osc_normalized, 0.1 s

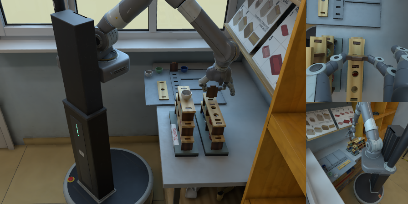R 349 -478 237, 29 30 -91, 73 -68 1, 48, tips 0 -37 176, 30 94 176, 0 34 178, -30 95 176. Base. Camera -738 -1117 1015, 59 57 -58, 70 -71 1

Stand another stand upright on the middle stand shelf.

[0.000, 0.005, -0.013, 0.007, -0.001, 0.000, 0.56, 0.000, 0.000, 0.000, 0.000, 0.000, 0.000, 0.000, 0.000, 0.000, 0.000, 0.000, 0.000, 0.000, 0.000, 0.000]
